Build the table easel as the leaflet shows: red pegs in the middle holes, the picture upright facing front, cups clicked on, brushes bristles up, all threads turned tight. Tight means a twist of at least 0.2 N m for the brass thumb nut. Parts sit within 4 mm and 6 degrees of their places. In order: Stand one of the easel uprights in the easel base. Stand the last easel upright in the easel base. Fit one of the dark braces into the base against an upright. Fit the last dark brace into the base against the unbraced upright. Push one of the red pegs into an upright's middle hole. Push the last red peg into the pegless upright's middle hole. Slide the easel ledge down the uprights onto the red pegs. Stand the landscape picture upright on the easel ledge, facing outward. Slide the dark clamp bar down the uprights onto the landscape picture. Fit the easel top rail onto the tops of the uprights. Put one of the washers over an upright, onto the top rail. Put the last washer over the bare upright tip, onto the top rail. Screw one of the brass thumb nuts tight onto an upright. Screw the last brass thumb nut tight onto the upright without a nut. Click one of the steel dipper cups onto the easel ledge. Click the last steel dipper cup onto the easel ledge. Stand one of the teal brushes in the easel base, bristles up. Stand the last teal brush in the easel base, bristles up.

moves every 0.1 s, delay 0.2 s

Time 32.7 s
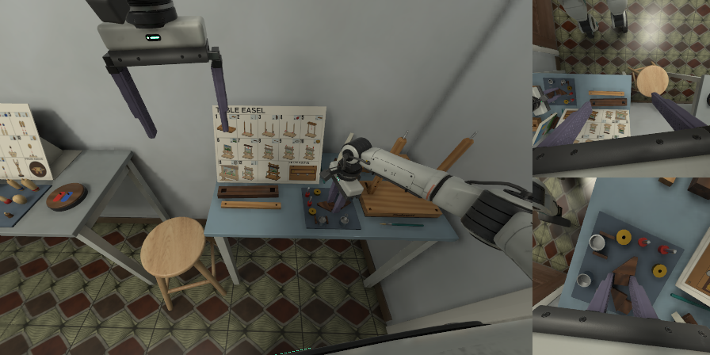C548 R568655353500600500478500597029e602570289 L468556331500600500401500486128e416500278 E492548

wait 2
R500487500501500500500 L502498500503500495500
R499472500502500501500 L505497501506500490500
R491461497504500501500 L507500500508500487500
R482457493507500502500 L509505500509501486481
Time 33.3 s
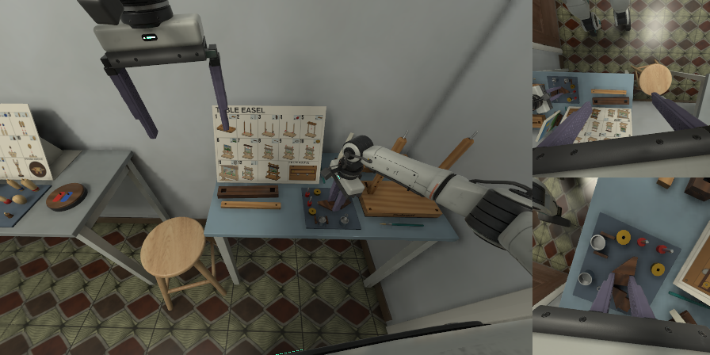C548 R567651353500600501478499597029e603569288 L469556331505600503401506486128e414501277 E492548

R474459489509500502500 L511510499509501485500
R467462486508500502500 L514514499509500484461
R463464484507500502500 L515517498509500484500
R462466483507499502500 L515519497509501485460
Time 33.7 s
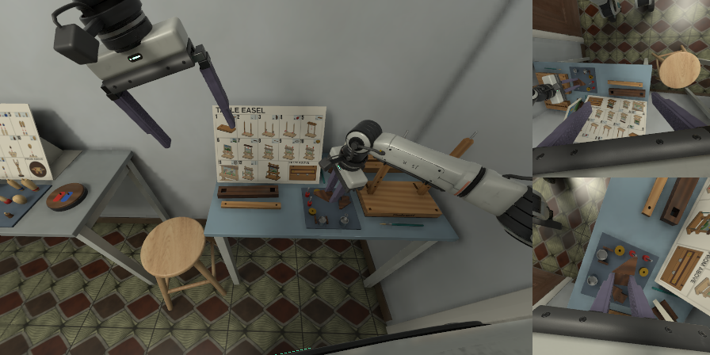C548 R558633349498599513478487597029e611564286 L473559331527595517405529489128e401506272 E492548

R461467482507499502500e491502507 L516522497509500485467e477523485
R460468483507500501500 L517526496509500485464e480524485
R460469483508500501500 L518528495509501485500
R461470483509500502500 L518529496509501484479
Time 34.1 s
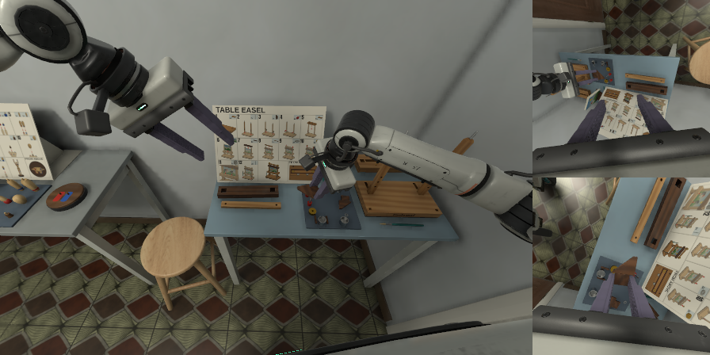C548 R541617341495597525478475594029e610562287 L480568330548583529414551495057e390516265 E492548

R467475486509500503500 L518530496509500484500
R475480490509499502500 L519530495509500485497
R486489495506499501500 L519529495509500485500
L518529495509500484500
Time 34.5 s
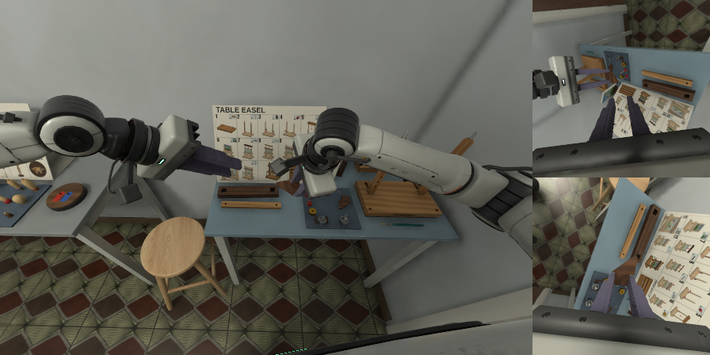C548 R525605335492592538479461590029e602563293 L489581328566565539429570504023e383530260 E492548

L518528495509501485500
L518526496509501485500
L517523497509500484500
L515521497510500485500
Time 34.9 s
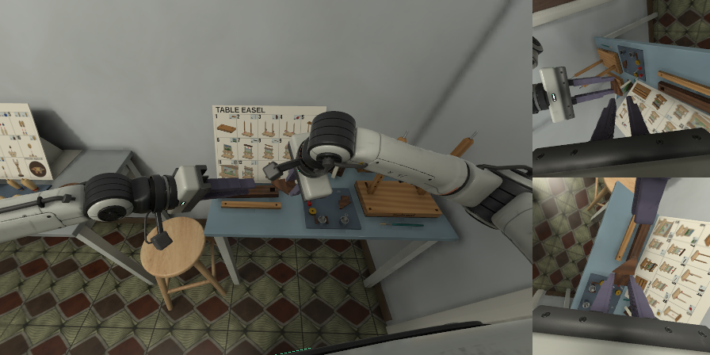C548 R523603334491591542479458588029e600563294 L497594326579542545447583515023e382546256 E492548

L514518498510500485500
L514516499509500485500e516537494
R500500500 L513513500509499485500e519534497
L512509501509499485500e521528501
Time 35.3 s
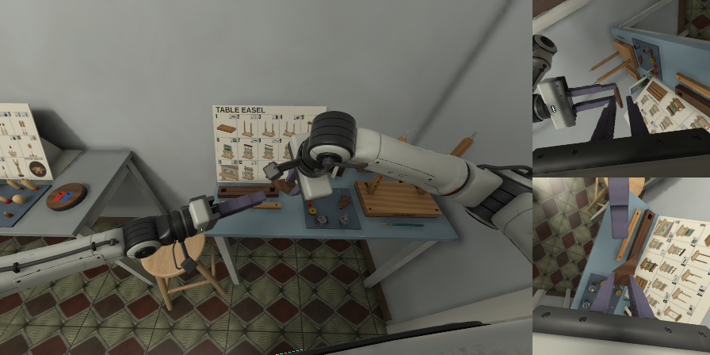C548 R523603334491591541479458588029e600563294 L504603324586515549468590528023e386565252 E492548

L510503502508500486500e520522504
L508500502506500489500
L504499502504500494500
hold
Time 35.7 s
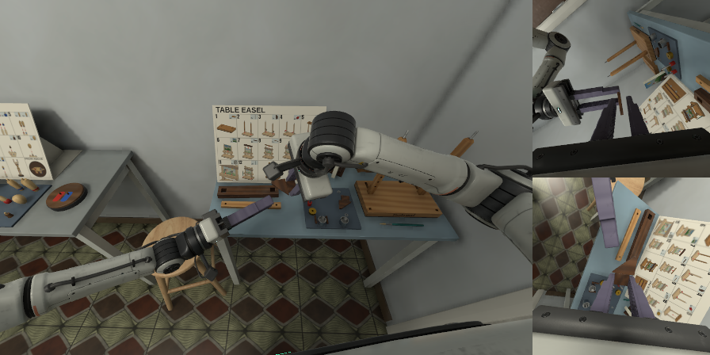C548 R523603334492591541479458588029e600563294 L509606325587490549488591540023e395577253 E492548

L500500500
hold
L501500501
L507498503
L514496506
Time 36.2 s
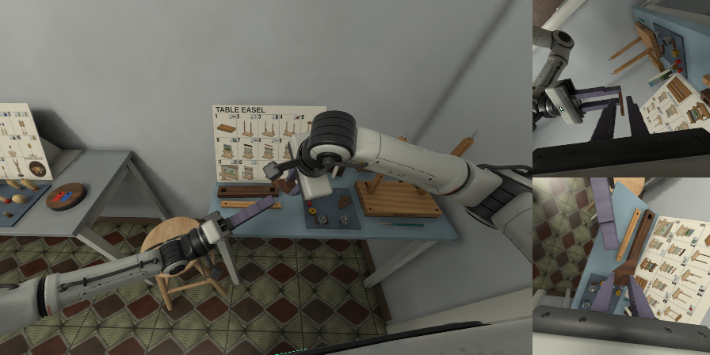C548 R523603334491591541479458588029e600563294 L510605325586486549491590542023e397580253 E492548

L515497507
L513498507
L512498507
L511498506
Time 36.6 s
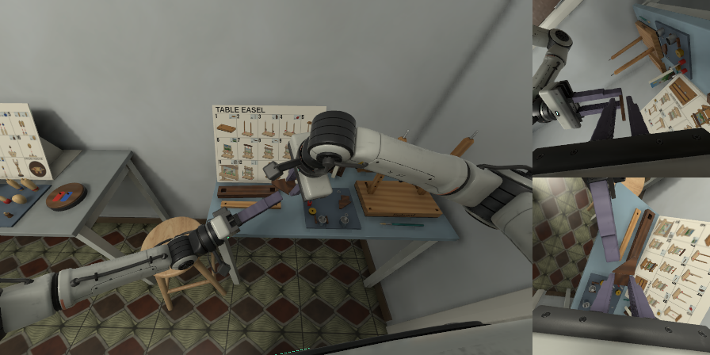C548 R523603334492591541479458588029e600563294 L515604327586486549491590542023e401581255 E492548

L506498504
hold
L500500500
L500501499500499500478
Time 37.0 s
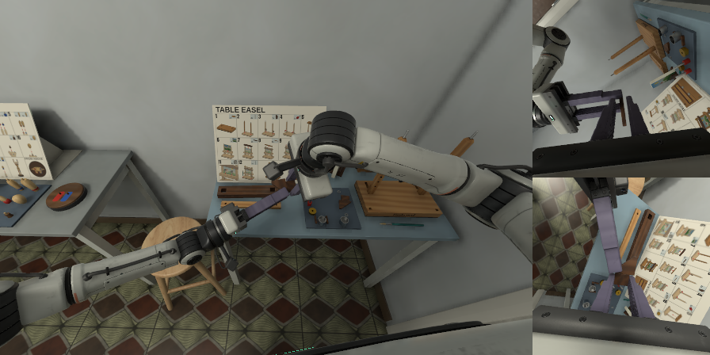C548 R523603334491591541479458588029e600563294 L519603330586486549491590542023e404582258 E492548

hold
L500500500
hold
hold
